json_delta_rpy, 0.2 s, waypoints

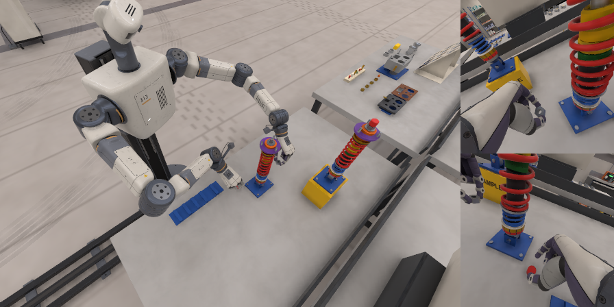R 517 34 56, 12 32 -94, 94 -34 0, 21, tips 15 22 124, 15 72 125, 6 43 74, -10 40 66, -21 39 60. L 654 209 117, -8 -24 -97, -95 32 0, 9, tips 15 -30 124, 16 -63 125, 6 -44 67, -10 -41 60, -21 -40 54. Base. Camera 721 -455 987, -28 54 -80, 87 49 3

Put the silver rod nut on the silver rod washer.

{"right": {"position": {"x": -0.4, "y": -0.1, "z": 0.1}, "thumb": {"thumb_x": 0.1, "thumb_y": -0.9, "thumb_z": 0.0}, "index": {"index_x": -0.2, "index_y": 0.1, "index_z": 0.0}, "middle": {"middle_x": 0.0, "middle_y": 0.0, "middle_z": 0.1}, "ring": {"ring_x": -0.1, "ring_y": 0.0, "ring_z": 0.3}, "little": {"little_x": -0.1, "little_y": 0.0, "little_z": -0.6}}, "left": {"position": {"x": -25.5, "y": -3.8, "z": 63.0}, "rotation": {"roll": -0.3, "pitch": 0.4, "yaw": 13.5}, "grip": 0.00, "thumb": {"thumb_x": 1.0, "thumb_y": -8.0, "thumb_z": -2.0}, "index": {"index_x": 1.0, "index_y": 8.0, "index_z": -3.0}, "middle": {"middle_x": 0.0, "middle_y": -1.0, "middle_z": -1.8}, "ring": {"ring_x": 0.0, "ring_y": -0.8, "ring_z": -1.8}, "little": {"little_x": 0.0, "little_y": -1.0, "little_z": -2.0}}}
